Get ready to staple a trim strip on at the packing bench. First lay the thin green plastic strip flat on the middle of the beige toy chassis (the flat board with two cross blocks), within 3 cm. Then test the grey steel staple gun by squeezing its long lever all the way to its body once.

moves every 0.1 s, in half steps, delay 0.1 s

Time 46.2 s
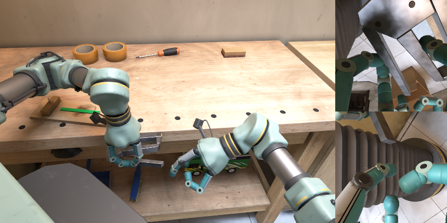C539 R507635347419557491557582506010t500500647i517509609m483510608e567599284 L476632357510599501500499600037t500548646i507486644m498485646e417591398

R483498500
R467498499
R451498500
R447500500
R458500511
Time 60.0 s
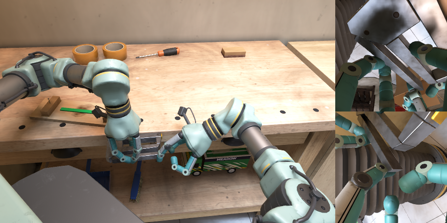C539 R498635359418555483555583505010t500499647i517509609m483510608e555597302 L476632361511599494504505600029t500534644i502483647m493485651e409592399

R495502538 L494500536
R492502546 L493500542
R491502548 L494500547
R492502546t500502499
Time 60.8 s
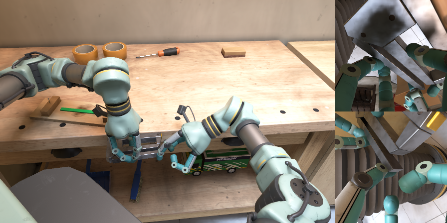C539 R498635360418554481554584506010t500500647i517509609m483510608e554596304 L476632361512599492505507600029t500532644i501482647m493484652e408592398

hold
R496502524
R494502521 L496502518502498501500
R495502515501504498500 L497502514504498501500
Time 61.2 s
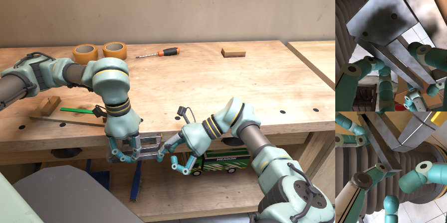C539 R498635359418554481554584505010t500500647i517509609m483510608e554596303 L476632361511599492505507600029t500533644i501482647m493484652e408592399

R494504504503504497500 L497502508504496501500
R493504491503506497500 L501502498506494502500
R493506478503506497500 L501502492506494500500
R494506470503508497500t500501500 L503502484508494501500
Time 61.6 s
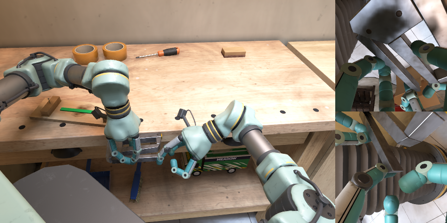C539 R498635356418555484555583506010t500501646i517509609m483510608e557597299 L476632359511599495504505600032t500538645i502483647m493485651e410592398

R493506461503508497500 L506500479508494501500
R493506453503508497500 L508498473508494501500t500465487m542536452
R494504445505506498500 L510496467508494501500i465533459m542536451
R496502439505506498500 L508494465508494501500
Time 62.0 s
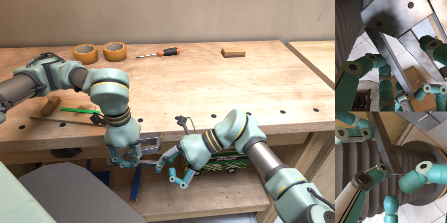C539 R497637349419557489557582506011t500501646i517509609m483510608e564602287 L477633356510599501500499600036t500550646i503487647m495487651e419591398

R506496443t500499500 L506484466m542534452
R521488452 L502466475506498500500
R543478462 L501444490
R563464465500500500500 L501420498
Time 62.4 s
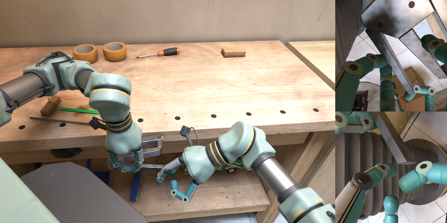C539 R500636340419558492558582506010t500500646i517509609m483510608e569602278 L478629351510599504498496600035t500550647i502488647m494487651e425588397

R574452465 L516416510
R577442464 L547434528m542534453
R570440465 L578460543502502501500
R562442469 L596482553
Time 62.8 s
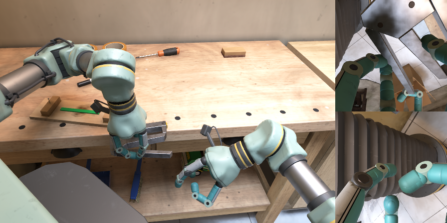C539 R513627334419558492558581506010t500500646i517509609m483510608e575594270 L485618355510599504498496600035t500551647i502488647m494487651e429579398

R549448475 L601492557502502501500
R537456479 L601498557503502499500
R524468485 L601498557503502499500
R512482491 L601498557
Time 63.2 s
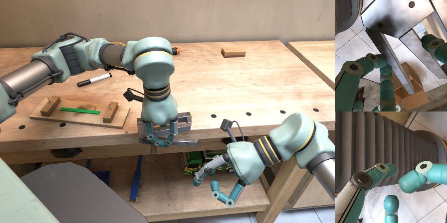C539 R521619330419558492558582506010t500500646i517509609m483510608e577589265 L503618365509600503500497600035t500551647i502488647m494487651e438576395

R504492495 L601496557503502499500
L601496555
L601496555
L601496555503502497500
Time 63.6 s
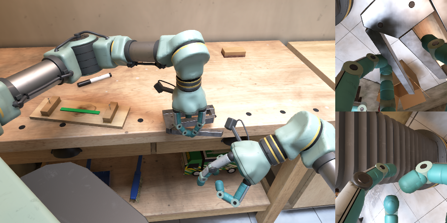C539 R522618330419558492557582506010t500500646i517509609m483510608e578588265 L519618374509600503501497600035t500551647i502488647m494487651e446573392

L596498553
L590496551505502498500
L581496546504502499500t500456485m541535453
L571494540
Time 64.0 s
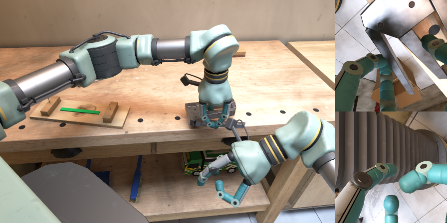C539 R522618330419558492557582506010t500500646i517509609m483510608e578588265 L537619384509600503502497600035t500551647i502488647m494488651e459570384

L556496533
L544494526
L530496517503502497500
L516494510
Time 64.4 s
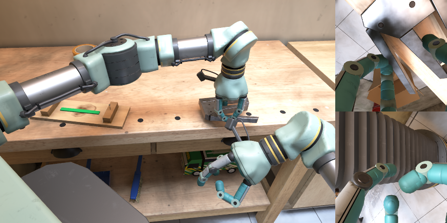C539 R522618330419558492557582506010t500500646i517509609m483510608e578588265 L548619390509600503503497600035t500551646i502488647m494488651e473567371

hold
hold
hold
hold
Lm541534454
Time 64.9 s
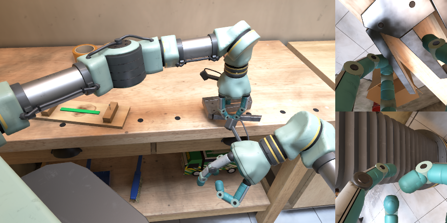C539 R522618330419558492557582506010t500500646i517509609m483510608e578588265 L549619391510599504503496600035t500551646i502488647m494488651e474567370

hold
R497496497
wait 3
L493510502502502501500
L494526506504504501500
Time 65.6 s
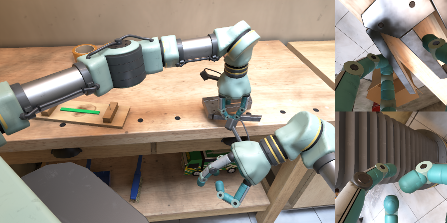C539 R522618330419558492557582506010t500500646i517509609m483510608e578588264 L549619391510599504503496600035t500551646i502488647m494488651e474567370

L494534506
L494528504503504499500
L494514500
hold
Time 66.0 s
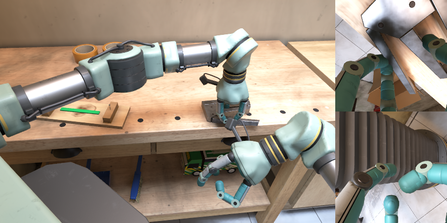C539 R522618330419558492557582506010t500500646i517509609m483510608e578588264 L549625392510599504506496600035t500551646i502489647m493488651e474570370

L494500498
hold
hold
L494502498500498500500t500465492i473524473m535525470
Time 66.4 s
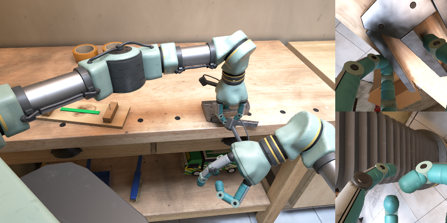C539 R522618330419558492557582506010t500500646i517509609m483510608e578588264 L549625392510599504506495600035t500552646i501489646m493489651e474570370

Lt500487499i490509493m513511493
Lt500501500i501500500m499500500
L494502498500500500500t500501500i502499500m498499500
Lt500502500i502499500m498498499
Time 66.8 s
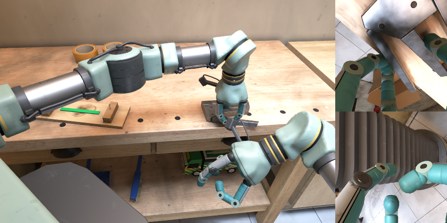C539 R522618329419558492557582506010t500500646i517509609m483510608e578588265 L549625392510599504505495600037t500554646i502488647m492489652e474570370

Lt500502500i503498500m498498499
Lt500510500i518494500m487496497
Lt500518500i533488500m474491496
Lt500520500i538486500m466486496
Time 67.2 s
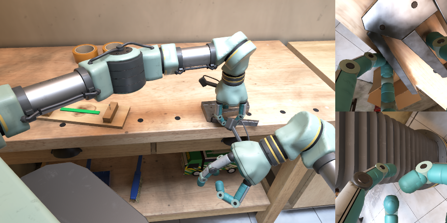C539 R522618330419558492557582506010t500500646i517509609m483510608e578588265 L549626392510599504505495600046t500559646i508486647m488486650e475571370

Lt500510500m472488497
Li519493499m484493498
Lt500501499i513496499
Li510497499
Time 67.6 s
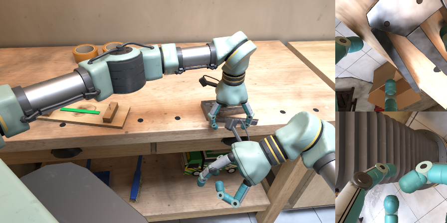C539 R522618329419558492557582506010t500500646i517509609m483510608e578588264 L549626392510599504505495600103t500574647i544473647m454473647e475570370

Lt500502498i508498499m499500500
Lt500503498
Lt500504499i503499500
Lt500505499i501499500
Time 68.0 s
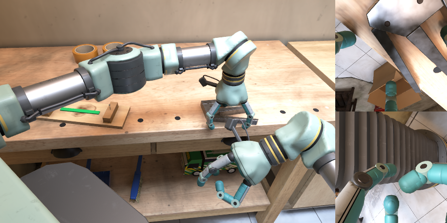C539 R522618330419558492557582506010t500500646i517509609m483510608e578588265 L549626392510599504505495600109t500575646i551472646m453473646e475571370

Li499500500
Lt500503500i498500501
Li497500501
hold
